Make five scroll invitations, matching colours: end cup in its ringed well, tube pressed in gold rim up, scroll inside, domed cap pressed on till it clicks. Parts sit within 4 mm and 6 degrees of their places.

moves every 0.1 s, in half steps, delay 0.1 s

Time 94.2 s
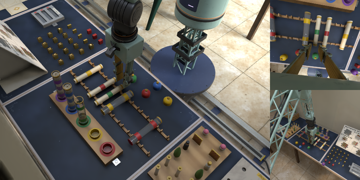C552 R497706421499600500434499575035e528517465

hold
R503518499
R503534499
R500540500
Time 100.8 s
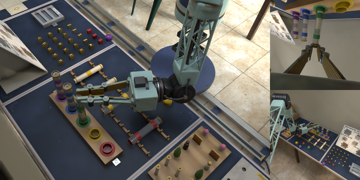C552 R465677377401500485515499401020e559566426

hold
R498498499
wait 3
R500500500500500500514
hold
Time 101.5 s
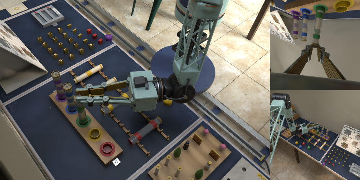C552 R465677377401500485515499401020e559565426

hold
hold
hold
hold
R514492503
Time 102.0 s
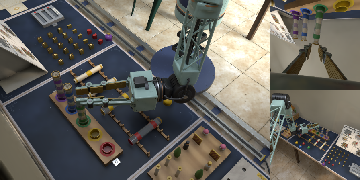C552 R465677377401500485515499401034e559565426

R536478506
R549476512489512494500
R548488521473530487500
R542500525462542483503
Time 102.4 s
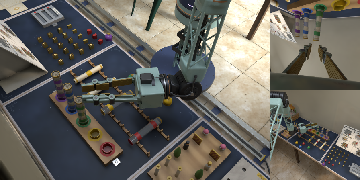C552 R472674378401501487513496401034e564561426

R536506529458550479500
R531512527457550477500
R528516524457548479500
R525516525458546479500
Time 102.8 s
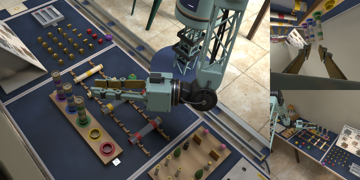C552 R480674384403516517479467408037e572557425

R521516524463544479500
R521514524461542478500
R524518523457544477503
R526520528455548476500
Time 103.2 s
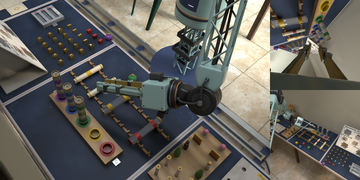C552 R485678390416537539447447434037e570553427

R524522527453550476500
R526524528454550474500
R526524528454550474500
R528526531454550474500
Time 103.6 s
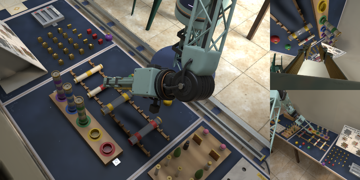C552 R491683396439563547422442477040e563542433

R530528529452550473500
R528526529454548474500
R527526526456544474500
R527530526456542474500
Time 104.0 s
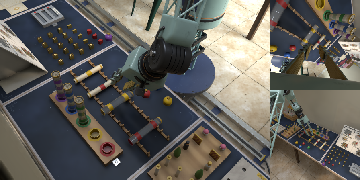C552 R497689402466586539414455524040e553529444

R528534531454546474500
R526538528456544474500
R523542525460540476500
R517542518469532481500
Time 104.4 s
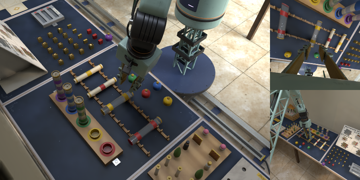C552 R503697408489598516423481561040e543518456

R508538513479520487500
R504530508488510492500
R501514504
hold
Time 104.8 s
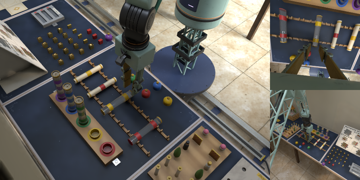C552 R506705411499600501433498575040e535517460

R500500500
hold
hold
R502518501
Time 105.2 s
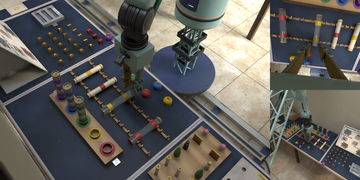C552 R506705411499600500434500575040e535517460

R502534501
R502540501
R500528500498502499500
R500516500
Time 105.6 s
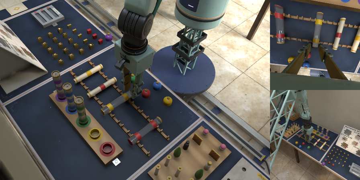C552 R506711411500600501434499575040e533522458

hold
hold
R500498500500500500479
hold
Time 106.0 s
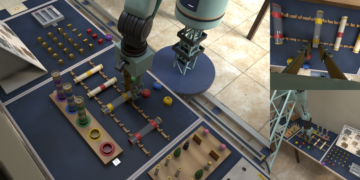C552 R506713411500600500434500575040e532523457

R500500500
hold
hold
hold
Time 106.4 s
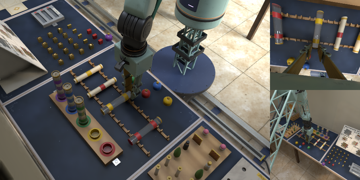C552 R506713411500600500434500575028e532523457

R500474500
R498448499504496501500
R492440497514484507500
R484450492525472515500
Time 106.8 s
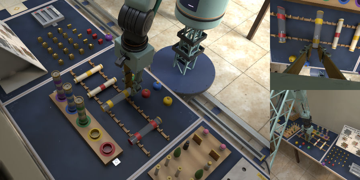C552 R506705411499600501432498573028e534519459

R476458490535464520500
R471458486542458527500
R468466483543454529500
R467468480544452532500
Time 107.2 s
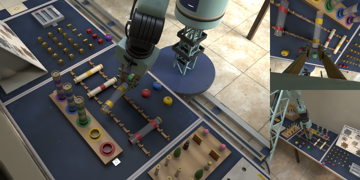C552 R500696409483596522416474548028e543519455

R469470479541454533500
R474474478536458529500
R475472475536456529500
R472472469538454530500
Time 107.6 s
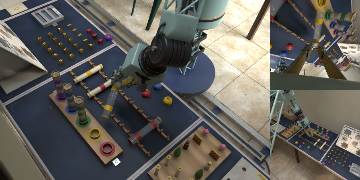C552 R494689404456582537414450508028e554528444

R474472466542452531500
R474472464542450531500
R477472463541450533500
R478472459541450533500
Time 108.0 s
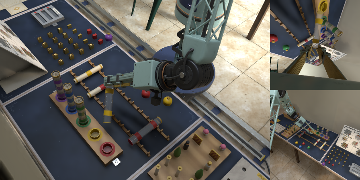C552 R488683397429560538429440463028e564538436

R481474456542450531500
R482476454540448531500
R485478452540448531500
R487480451541450529500
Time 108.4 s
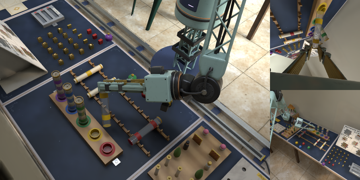C552 R484677388408533522463446425028e572547429

R491484452538454526500
R493488458532458524500
R493490458532458524500
R493494453536454525500
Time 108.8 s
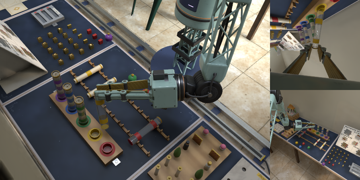C552 R482673378401513497498466406028e574553427

R492498449536454525500
R492502451533458522500
R487506458524468517500
R482512466515478511500
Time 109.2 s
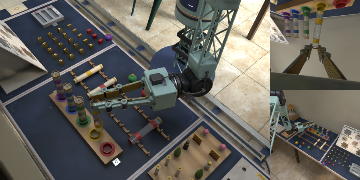C552 R480672367405502470530493405028e568557426

R487512477509486505500
R494506492504492501500
R500500500502496501500
hold
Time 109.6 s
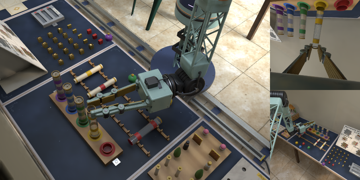C552 R478674364407500462538500407028e563560426

hold
R500502500
R502502501
R502506501
R502510501
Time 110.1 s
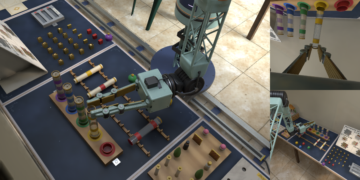C552 R478674364408500462538500408028e563560426

R500516500
R500520500
R500524500
R499524502
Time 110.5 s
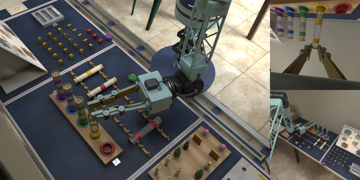C552 R478677364407500462538500407028e563563425

R499522502
R500518500
R501512498
hold
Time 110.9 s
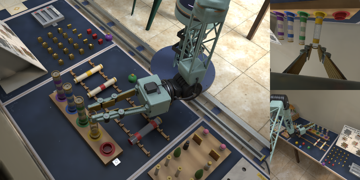C552 R478682364408500462538500408028e563568424

R500504500
hold
hold
hold
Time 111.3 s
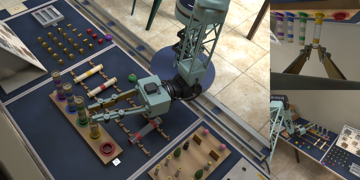C552 R478682364408499462538500408028e563568424

R500502500500500500514
R500500500
hold
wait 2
R514492507
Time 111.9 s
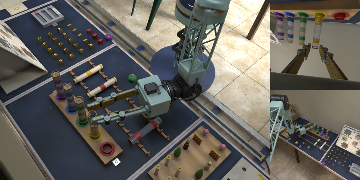C552 R478682364408499462538500408043e563568424

R535476516500502500500
R539472534490514492500
R524482553472532482497
R510496565462546476500
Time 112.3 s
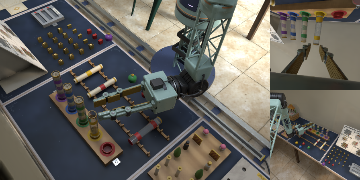C552 R483678368406501465535496406043e568563424

R500504568458554475495
R493508565458554473500
R491512564459554471500
R490512566457554471500
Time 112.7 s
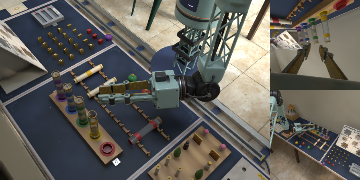C552 R484679382401512496499464407043e574558425

R491512564457554471493
R489512564458552469500
R489514564458552469500
R489516568456552468500
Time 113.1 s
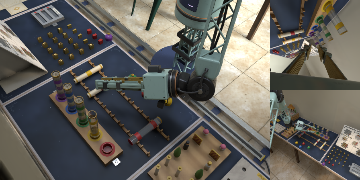C552 R481682396410535525458441431034e569548430

R487516568455552470500
R489516570455552470500
R489520570456552468500
R488520572457552466500
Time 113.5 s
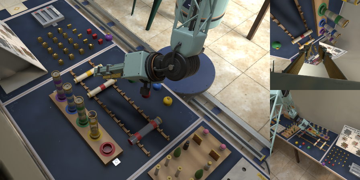C552 R479686411432562539427437474034e556534440

R486522573457552466500
R487524574454552467500
R487524574454552467500
R487524576456550468500
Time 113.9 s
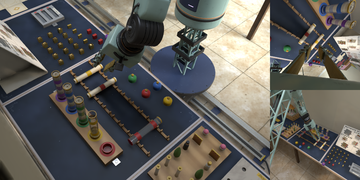C552 R476691427462586534415453523034e539520456

R487528574456550468500
R488532566459544471500
R488534555464538475500
R490538543473530480500
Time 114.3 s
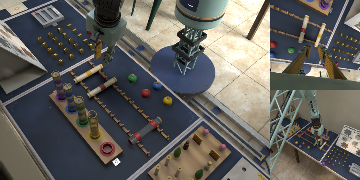C552 R474697442489598514424483562034e520511476

R492540531481520487500
R495534515490510492500
R498518506
R499504502
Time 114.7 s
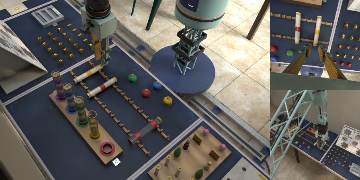C552 R472706449499600501434499575034e508514484

hold
hold
R500518500
R502534501
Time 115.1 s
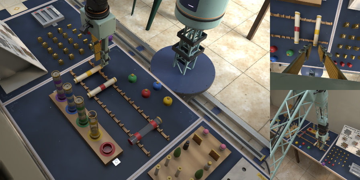C552 R472706449500600500434500575034e507514484

R500538500
R500528500
R500516500
hold
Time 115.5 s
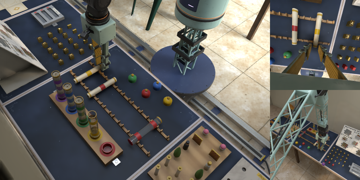C552 R472713449500600501434500575034e505520481

hold
R500500500498500499476
hold
hold
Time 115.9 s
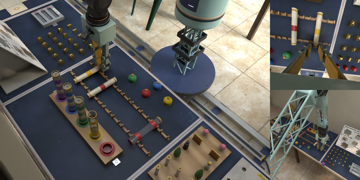C552 R472714449500600500434500575034e504520481

hold
hold
hold
hold
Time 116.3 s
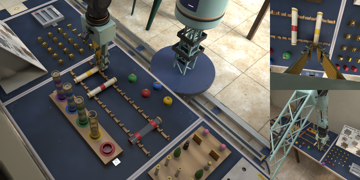C552 R472714449501600500434501575020e504520481

hold
R500474500
R501448498503498503500
R503436492511490506500
R501444484520480511500
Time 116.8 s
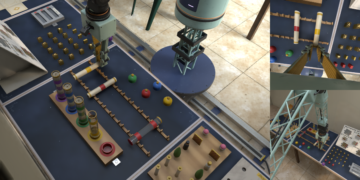C552 R473706449499600500432499574020e507516483

R499446478527474513500
R498444474533466520500
R496444467538460524500
R499444460543456528500
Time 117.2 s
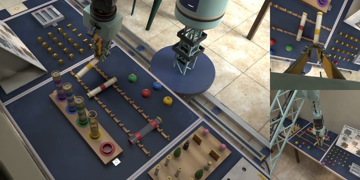C552 R473694444487598517419479554020e519510478

R498444455545454530500
R498446451544452532500
R498444451544452532500
R499444447544452532500
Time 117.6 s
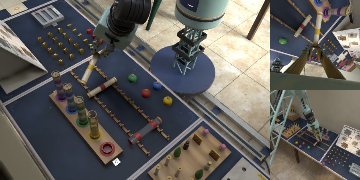C552 R472682435460584536413453514020e536512464

R501444441542452531500
R502444437542452531500
R506444434542450531500
R506448432541450533500
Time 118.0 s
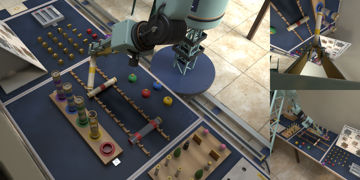C552 R473669422432562538427440468020e551517452

R507448429541450533500
R511450425542452531500
R513452424542452531500
R515454419540450531500
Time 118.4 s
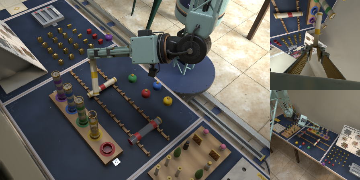C552 R475658407410536525458445428020e564524444

R518454417541450529500
R520458416541450529500
R522462412539448528500
R522464410539450528500
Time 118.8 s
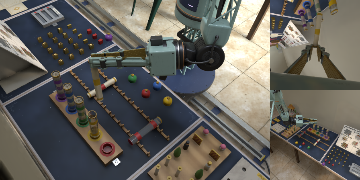C552 R478648389401514498497466406020e572528439

R518468411537452527500
R508480416532456524500
R494490424526462517500
R481502443516476510500
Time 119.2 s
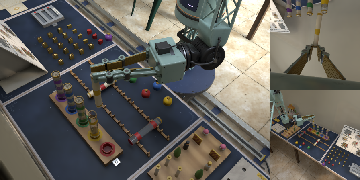C552 R481642370405501469530495405020e571530438

R475510462505488504500
R481508481
hold
hold
